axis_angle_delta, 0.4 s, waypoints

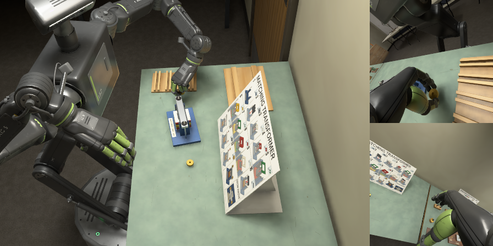R 286 -400 500, 0 0 -100, 100 0 0, 96, tips 15 -12 123, 21 106 124, 4 106 125, -13 107 122, -28 104 102. L 306 238 56, 0 0 -100, 63 78 0, 21, tips 15 -29 124, 23 -64 126, 6 -65 125, -10 -40 58, -21 -40 52. Base. Camera 610 -888 1234, -17 62 -77, 98 19 -6

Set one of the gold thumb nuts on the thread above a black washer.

right position: 0.0 0.0 0.0; thumb: 0.0 0.0 0.0; index: 0.0 0.0 0.0
left position: 0.1 -0.3 1.1; rotation: 0.01 0.09 1.00 1.0; gripper: 0.6; thumb: 0.1 -1.0 -0.2; index: -0.1 0.7 -0.2; middle: 0.0 0.4 -0.2; ring: -0.1 -0.1 -0.2; little: 0.0 -0.1 -0.2
base: 0.0 0.0 0.0
